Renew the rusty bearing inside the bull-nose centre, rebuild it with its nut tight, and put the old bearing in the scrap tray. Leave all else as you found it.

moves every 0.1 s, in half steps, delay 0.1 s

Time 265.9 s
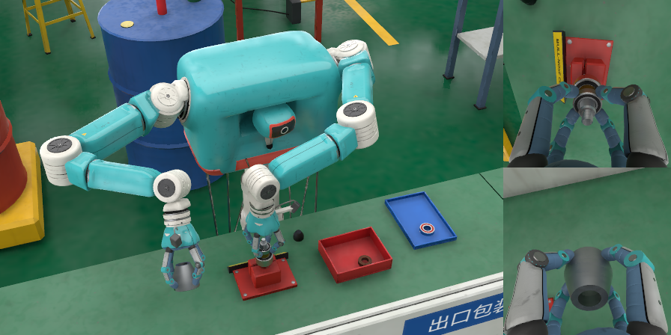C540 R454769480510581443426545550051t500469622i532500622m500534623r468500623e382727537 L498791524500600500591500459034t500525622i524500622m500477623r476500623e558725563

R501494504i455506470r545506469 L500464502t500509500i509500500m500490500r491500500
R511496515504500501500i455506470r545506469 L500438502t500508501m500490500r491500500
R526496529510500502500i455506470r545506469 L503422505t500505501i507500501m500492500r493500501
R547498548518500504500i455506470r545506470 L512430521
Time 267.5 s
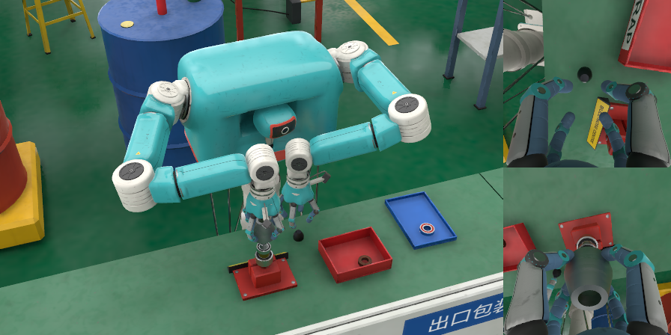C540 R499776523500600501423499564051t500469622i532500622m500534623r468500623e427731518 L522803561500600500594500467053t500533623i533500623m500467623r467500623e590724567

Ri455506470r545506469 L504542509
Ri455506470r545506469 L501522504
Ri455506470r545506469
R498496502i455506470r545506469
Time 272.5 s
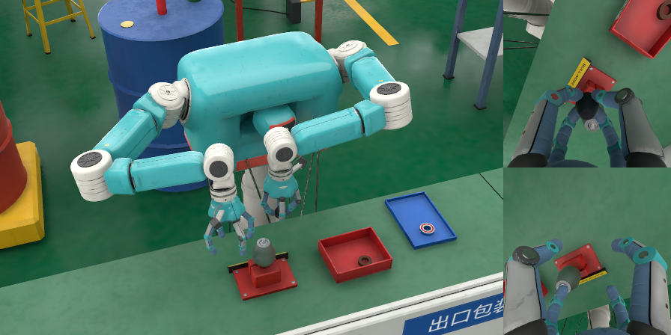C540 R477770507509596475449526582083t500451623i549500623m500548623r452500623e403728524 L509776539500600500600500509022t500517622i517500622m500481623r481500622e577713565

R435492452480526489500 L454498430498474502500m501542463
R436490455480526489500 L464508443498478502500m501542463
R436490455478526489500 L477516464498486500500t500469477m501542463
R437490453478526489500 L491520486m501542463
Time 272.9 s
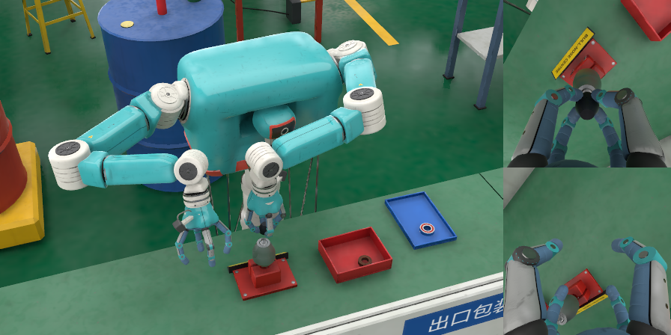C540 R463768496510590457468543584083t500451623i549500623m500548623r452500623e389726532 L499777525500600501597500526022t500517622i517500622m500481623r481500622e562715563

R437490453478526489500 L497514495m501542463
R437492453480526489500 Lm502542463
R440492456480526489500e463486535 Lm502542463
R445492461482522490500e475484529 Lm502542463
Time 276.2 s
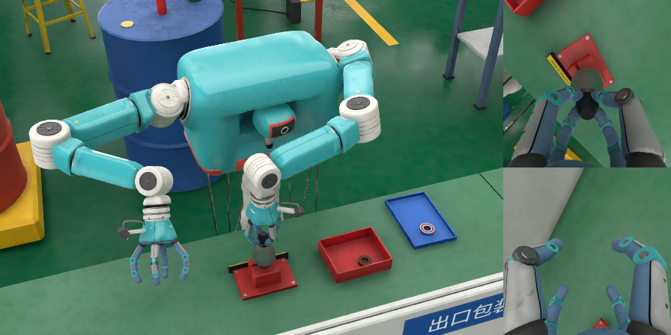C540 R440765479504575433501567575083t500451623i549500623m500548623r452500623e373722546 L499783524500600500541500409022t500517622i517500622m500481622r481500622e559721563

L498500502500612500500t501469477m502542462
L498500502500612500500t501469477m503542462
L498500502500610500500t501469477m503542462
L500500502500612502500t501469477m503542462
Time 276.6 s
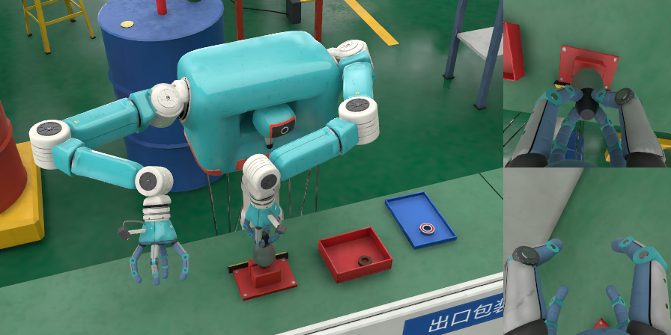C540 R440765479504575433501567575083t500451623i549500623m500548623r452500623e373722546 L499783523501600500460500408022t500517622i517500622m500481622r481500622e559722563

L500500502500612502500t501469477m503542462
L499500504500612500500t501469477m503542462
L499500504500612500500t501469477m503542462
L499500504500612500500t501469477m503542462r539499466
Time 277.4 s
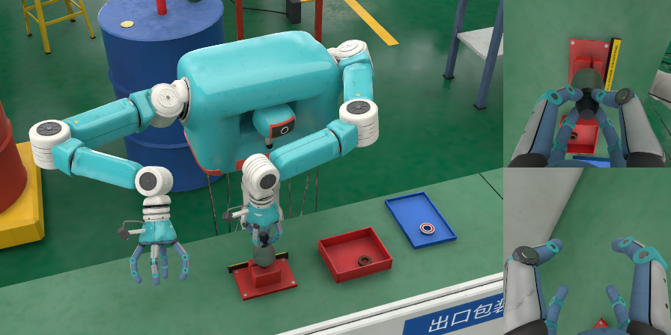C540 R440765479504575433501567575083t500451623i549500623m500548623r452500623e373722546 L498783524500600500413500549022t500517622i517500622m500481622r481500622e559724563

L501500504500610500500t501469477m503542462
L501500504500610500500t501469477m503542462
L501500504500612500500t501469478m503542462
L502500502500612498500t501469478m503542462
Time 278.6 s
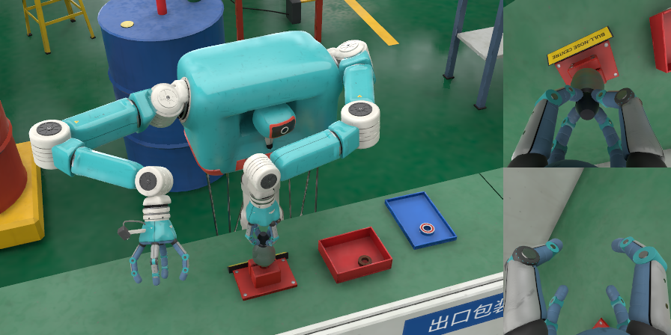C540 R440765479504575433501567575083t500451623i549500623m500548623r452500623e373722546 L498783524500600500578500562022t500517622i517500622m500481622r481500622e560725563

L500498500t500483491i474500485m502526485r523500487
L500496500500498500500t500499500i499500500m500501500r501500500
L500494500t500501500i501500500m500499500r499500500
L500494498500496500500t500502500i502500500m500498500r498500500
L500496500500470500500t500503499i502500499m500497499r497500499
L500496500498428500500t500506499i507500499m500494499r494500500
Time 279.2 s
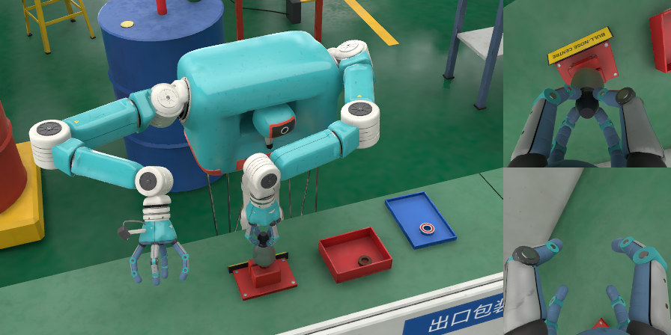C540 R440765479504575433501567575083t500451623i549500623m500548623r452500623e373722546 L499783524500600501577500564028t500520623i520500624m500479623r478500622e559725563

L500496500500402500500t500507500i508500499m500494500r494500501
L500498502500394500500i508500500m500496501r497500501
L500498502500392500500i504500501r499500501
L500498502500390500500i501500500
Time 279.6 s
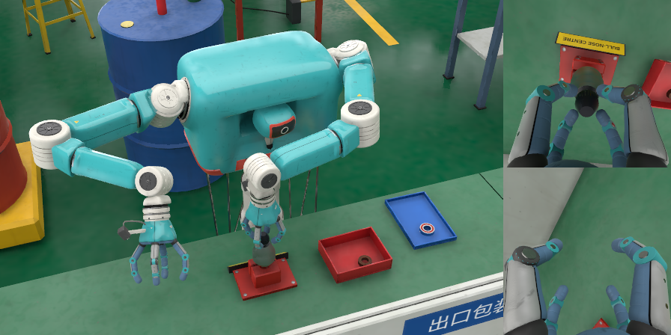C540 R440765479504575433501567575083t500451623i549500623m500548623r452500623e373722546 L499783524500600500522500597040t500526623i526500623m500473623r473500623e560724563

L500498502500390500500e500508500
L500496502500390500500i499500500
L500496502502390500500
L500498502500390500500
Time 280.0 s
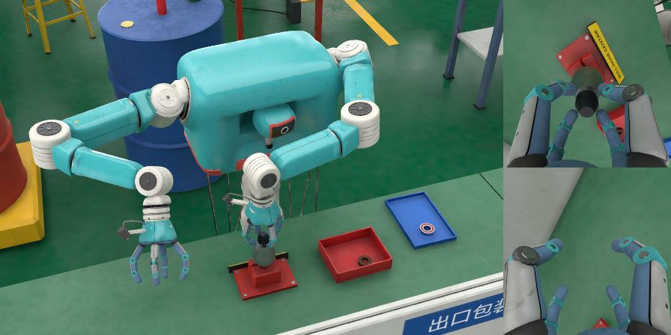C540 R440765479504575433501567575083t500451623i549500623m500548623r452500623e373722546 L499783524500600500443500582041t500527623i528500623m500473623r473500623e560725563

L500498502500390500500
L500498502500390500500
L500498502500390500500
L500496502500390500500
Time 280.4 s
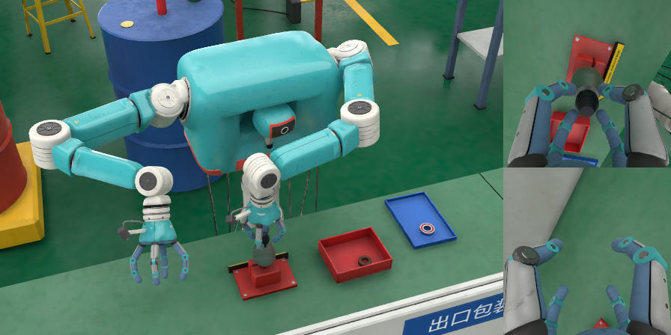C540 R440765479504575433501567575083t500451623i549500623m500548623r452500623e373722546 L499783524500600500401500513041t500527623i527500623m500473623r473500623e559724563

L500496500500390500500
L500498502500390500500
L500498502500392500500
L500496502500392500500
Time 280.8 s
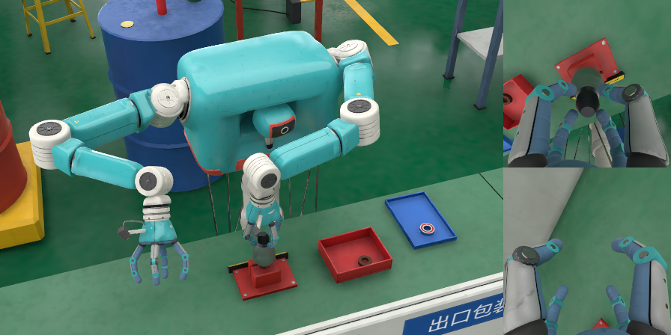C540 R440765479504575433501567575083t500451623i549500623m500548623r452500623e373722546 L499783524500600500423500436041t500527623i527500623m500473623r473500623e559723563

L500498502500390500500
L500498502500390500500
L500498502500392500500
L498498502500390500500
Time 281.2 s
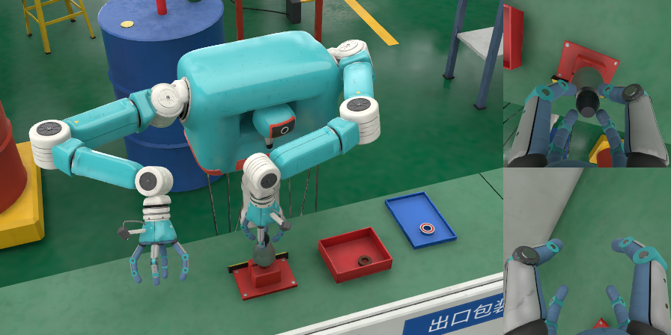C540 R440765479504575433501567575083t500451623i549500623m500548623r452500623e373722546 L499783524500600500496500400041t500527623i527500623m500473623r473500623e559722563

L498496502500388500500
L500496502500390500500
L500498502502392500500
L500498502502390500500
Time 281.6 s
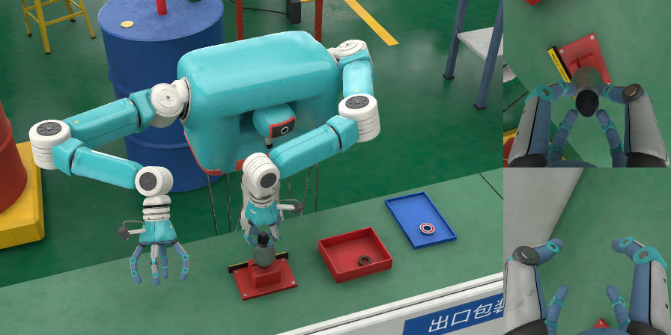C540 R440765479504575433501567575083t500451623i549500623m500548623r452500623e373722546 L499783524500600500571500429041t500527623i527500623m500473623r473500623e559720563

L500498502500390500500
L500496500500390500500
L500496502500416500500
L500498502500458500500
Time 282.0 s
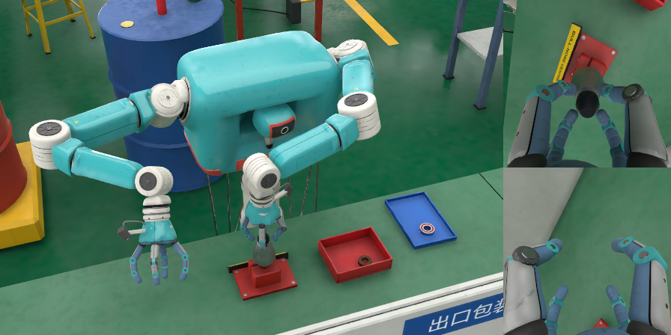C540 R440765479504575433501567575083t500451623i549500623m500548623r452500623e373722546 L499783524500600500600500504041t500527623i527500623m500473623r473500623e558719563

hold
hold
Lt500496500i496500500m500505500r504500500
L500496502500502500500t500495500i495500500m500506500r505500500
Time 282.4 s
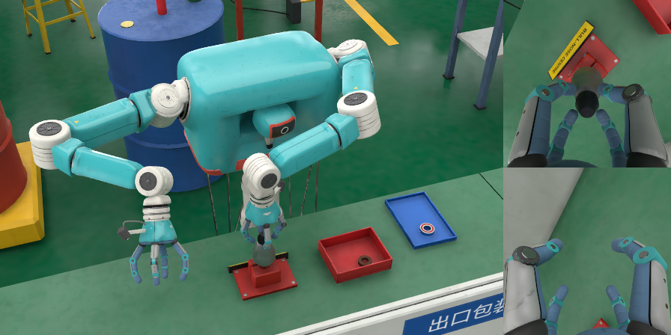C540 R440765479504575433501567575083t500451623i549500623m500548623r452500623e373722546 L499783524500600500597500522041t500527623i527500623m500473623r473500623e558718563

Li495500500r505500500
L500498502500504500500t500495500i495500500m500506500r505500500
Lt500495500i495500500m500506500r505500500
L500498502500512500500t500495500i495500500m500506500r505500500
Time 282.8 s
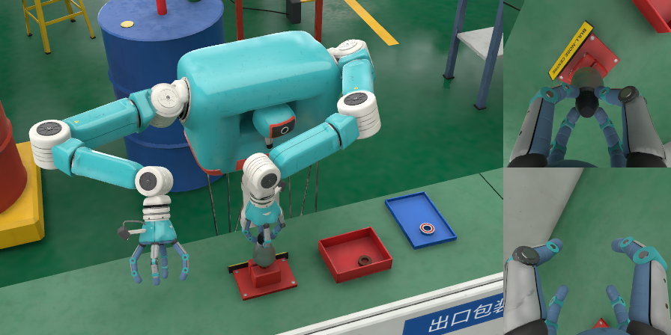C540 R440765479504575433501567575083t500451623i549500623m500548623r452500623e373722546 L499783524500600500598500520029t500521623i522500623m500479624r478500623e558718563

L500498502500550500500t500499500i495500500m500501499r501500500
L500498502500588500500t500493497i490500496m500512495r511500495
L500498502498606500500t500480489i473500483m500530481r529500482
L500498502498608500500t500470479i461500467m500542466r541500466
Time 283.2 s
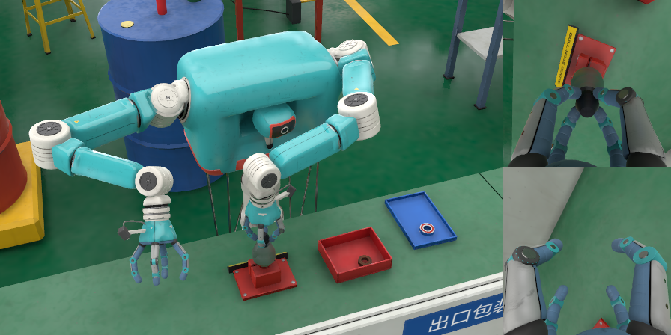C540 R440765479504575433501567575083t500451623i549500623m500548623r452500623e373722546 L499783524500600500597500475026t500520623i519500624m500480624r480500623e559719563

L500498502500610500500t500468476i459500462m500543460r543500462
L500496502500610500500i460500463m500543461
L500496502498608500500i460500464
L500496502498610500500
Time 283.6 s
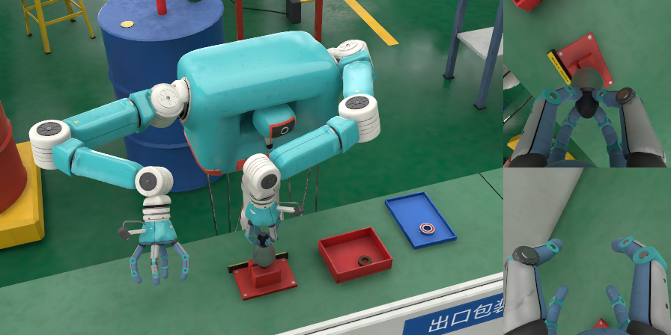C540 R440765479504575433501567575083t500451623i549500623m500548623r452500623e373722546 L499783524500600500547500412023t500518622i518500622m500482623r482500623e559721563

L500496502500610500500t500470477
L500496502500610500500
L500496502500610500500
R500496502 L499496504498610500500
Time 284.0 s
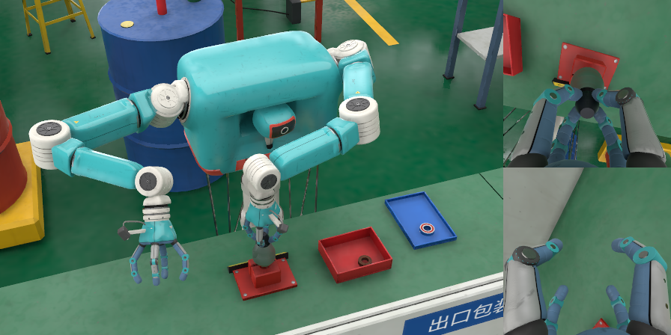C540 R440765479504575433501567575083t500451623i549500623m500548623r452500623e373722546 L499783524500600500467500406023t500518622i518500622m500482623r482500623e559722563

L499496504498610500500
L500496502500610500500
L500496502500610500500
L499496504500608502500
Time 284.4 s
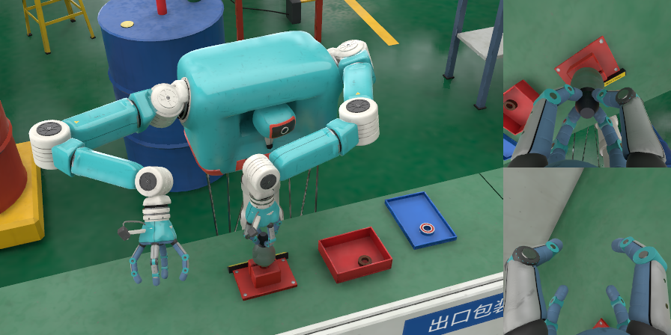C540 R440765478504575433501567575083t500451623i549500623m500548623r452500623e373722546 L499783524500600500408500461023t500518622i518500622m500482623r482500622e559723563

L500496502500608502500
L502496502500610500500
L502496502498610500500
L502496502500610500500
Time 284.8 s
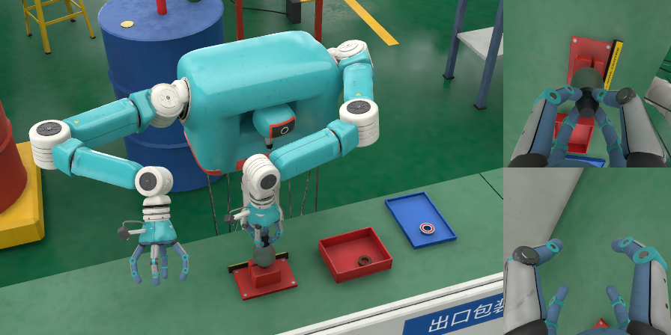C540 R440765478504575433501567575083t500451623i549500623m500548623r452500623e373722546 L498783524500600500409500541023t500518622i518500622m500482623r482500622e559724563

L502496502500610500500
L502496502500608500500
L502496502500610502500
L502496502500608502500
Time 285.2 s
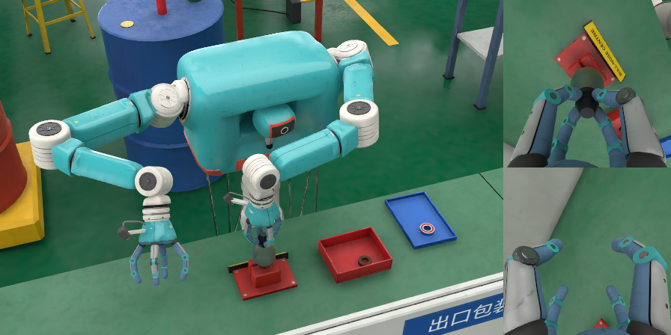C540 R440765478504575433501567575083t500451623i549500623m500548623r452500623e373722546 L498783524500600500468500595023t500518622i518500622m500482623r482500622e559724563

L502496502500610500500
L500496502500610500500
L500496502500608500500
L500496502500602500500
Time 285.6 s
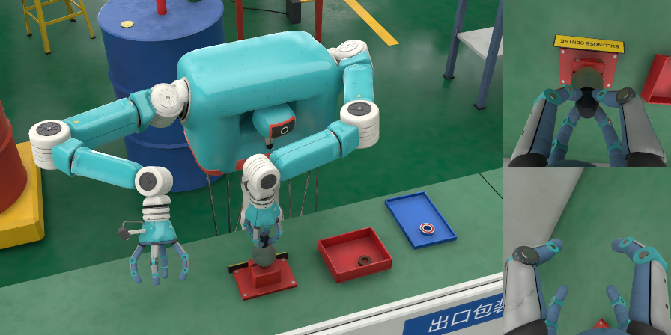C540 R440765479504575433501567575083t500451623i549500623m500548623r452500623e373722546 L498784524500600500548500588023t500518622i518500622m500482623r482500622e559725563

L500496502500564500500
L500494502500522500500
L500494502500504500500
hold
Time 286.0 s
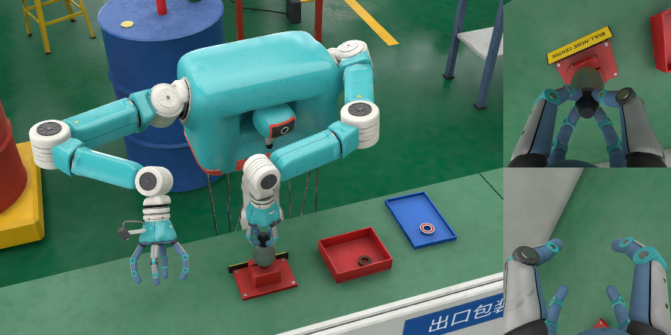C540 R440765478504575433501567575083t500451623i549500623m500548623r452500623e373722546 L499784524500600500578500563023t500518622i518500622m500482623r482500622e559725563

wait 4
L500492502
hold
hold
Lt500483491i475500486m500526485r525500486
L500492502500498500500t500499500i499500500m500501500r501500500
L500492502500496500500t500501500i501500500m500499500r499500500
L500494502500488500500t500502500i502500500m500498500r498500500
L500496502500452500500t500503499i503500499m500497499r497500499
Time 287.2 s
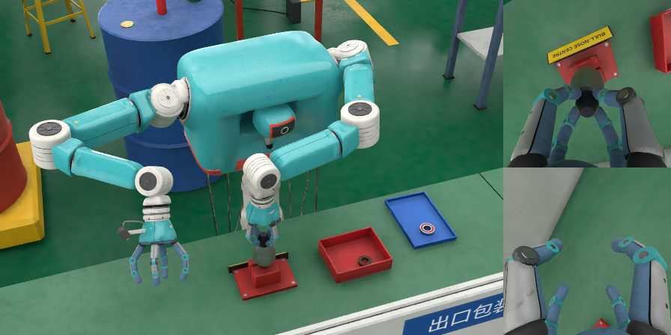C540 R440765479504575433501567575083t500451623i549500623m500548623r452500623e373722546 L498783524500600500577500564027t500520623i520500623m500480624r480500624e559725563

L500496502500412500500t500506499i506500499m500493499r494500499
L500496502500394500500t500507500i506500500
L500498502500392500500t500504501m500495500
L500498502500392500500e500506500
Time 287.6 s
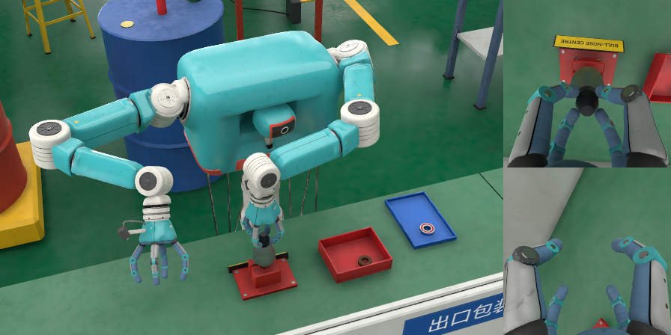C540 R440765479504575433501567575083t500451623i549500623m500548623r452500623e373722546 L498783524500600500531500595037t500525622i524500623m500475623r475500623e559724563

L500498502500390500500
L500498502502390500500
L502498502502390500500
L500498502500390500500
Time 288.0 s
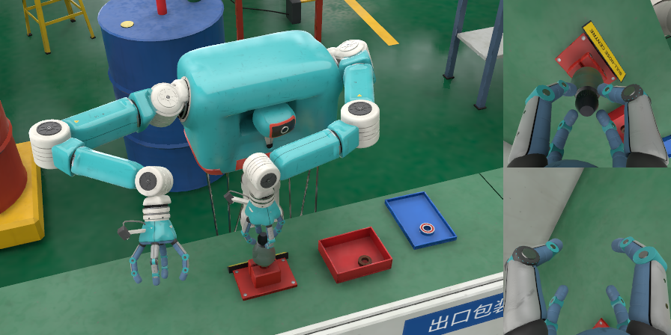C540 R440765479504575433501567575083t500451623i549500623m500548623r452500623e373722546 L498783524500600500452500588041t500527623i527500623m500473623r473500623e559725563

L500498502500392500500
L500498502500390500500
L500496502500390500500
L500496502500390500500
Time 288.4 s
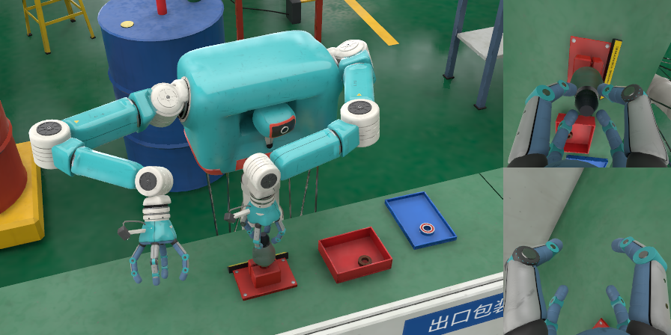C540 R440765479504575433501567575083t500451623i549500623m500548623r452500623e373722546 L499783524500600500403500523041t500527623i527500623m500473623r473500623e559724563

L500498502500390500500
L500498502500390500500
L500496502500390500500
L500496502500390500500
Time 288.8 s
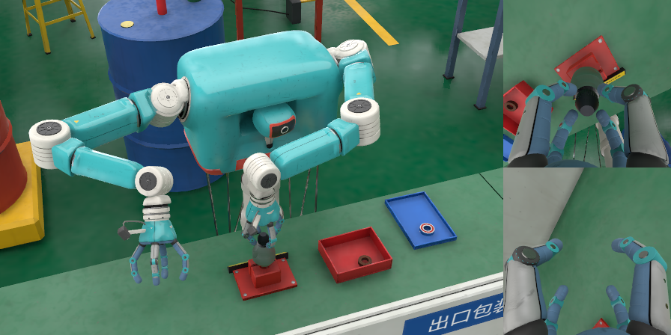C540 R440765479504575433501567575083t500451623i549500623m500548623r452500623e373722546 L499783524500600500417500444041t500527623i527500623m500473623r473500623e560723563

L500498502500390500500
L500498502502390500500
L500498502502392500500
L500498500500390500500
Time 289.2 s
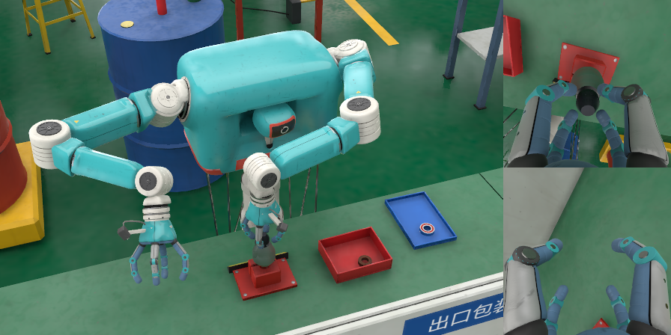C540 R440765479504575433501567575083t500451623i549500623m500548623r452500623e373722546 L499783524500600500486500401041t500527623i527500623m500473623r473500623e559722563

L500496500500390500500
L500496502500392500500
L500498502500390498500
L498498502502390500500
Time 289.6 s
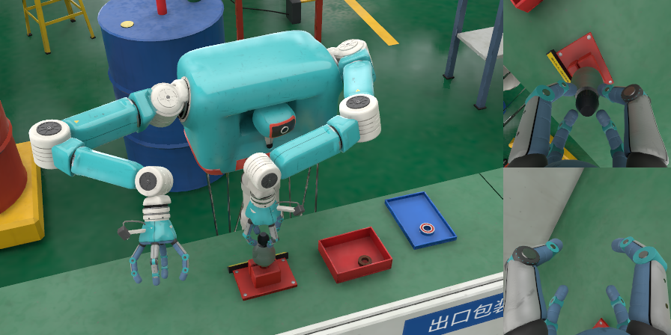C540 R440765479504575433501567575083t500451623i549500623m500548623r452500623e373722546 L499783524500600500563500422041t500527623i527500623m500473623r473500623e559720563

L498496502500390500500e498504500
L500496502500392500500
L500498502500398500500
L500498502500436500500
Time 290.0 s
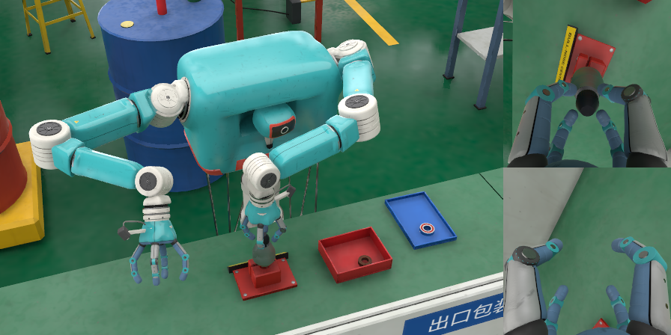C540 R440765479504575433501567575083t500451623i549500623m500548623r452500623e373722546 L498783524500600500600500494041t500527623i527500623m500473623r473500623e559720563

L500498502500478500500
hold
hold
hold
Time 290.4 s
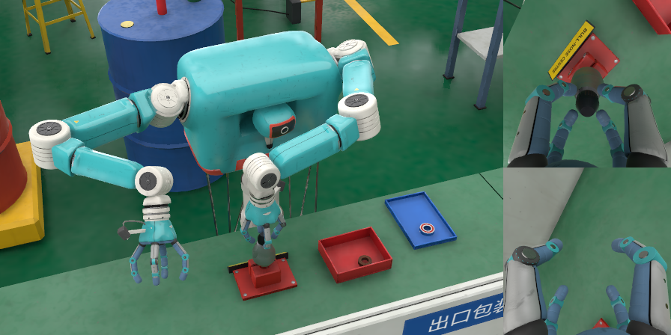C540 R440765479504575433501567575083t500451623i549500623m500548623r452500623e373722546 L499783524500600500597500523041t500527623i527500623m500473623r473500623e559720563

hold
L500498502
L500500502
hold
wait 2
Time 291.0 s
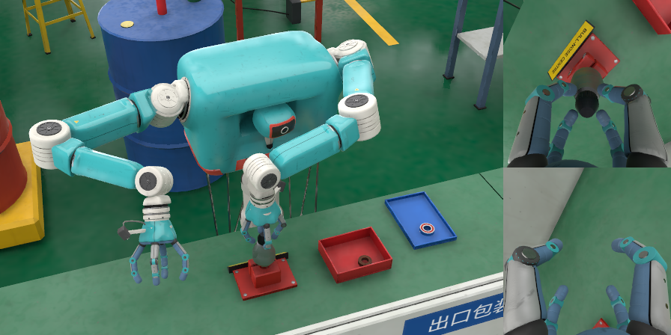C540 R440765479504575433501567575083t500451623i549500623m500548623r452500623e373722546 L499783524500600500597500522041t500527623i527500623m500473623r473500623e559720563

Lt500495500i495500500m500505500r504500501
L500498502500502500500
Lt500495500i495500500m500505500
L500496502500502500500t500495500i495500500m500505500r506500500
L500496502500504500500t500495500i495500500m500505500r506500500
L500496502500512500500t500495500i495500500m500505500r506500500
